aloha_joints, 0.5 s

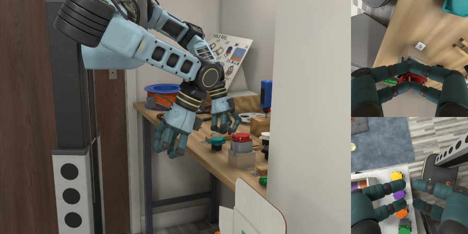R joints 40 97 -70 134 -95 89 115, 202 -374 196, -43 -10 -90, -23 97 0, 9, tips 19 -13 109, 19 12 109, -19 13 109, -19 -13 109. L joints 58 45 -97 117 -139 61 139, 395 87 99, 27 -20 -94, 56 83 -2, 0, tips 19 6 109, 19 -7 108, -19 -7 109, -19 7 109. Torso joints 828. Base. Camera 293 -1351 575, -6 96 -28, 100 6 -1
[1.008, 0.785, -1.686, 2.036, -2.428, 1.067, 2.433, 0.00, 0.019, 0.006, 0.109, 0.019, -0.007, 0.108, -0.019, -0.007, 0.109, -0.019, 0.007, 0.109, 0.699, 1.699, -1.214, 2.338, -1.663, 1.545, 2.016, 0.08, 0.019, -0.013, 0.109, 0.019, 0.012, 0.109, -0.019, 0.013, 0.109, -0.019, -0.013, 0.109, 0.828, 0.000, 0.000, 0.000]

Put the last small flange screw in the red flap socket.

[1.044, 0.732, -1.669, 1.976, -2.275, 1.141, 2.368, 0.00, 0.019, 0.005, 0.109, 0.019, -0.006, 0.107, -0.019, -0.004, 0.107, -0.019, 0.004, 0.107, 0.699, 1.699, -1.214, 2.338, -1.663, 1.545, 2.016, 0.08, 0.019, -0.013, 0.109, 0.019, 0.013, 0.109, -0.019, 0.013, 0.109, -0.019, -0.013, 0.109, 0.828, 0.000, 0.000, 0.000]
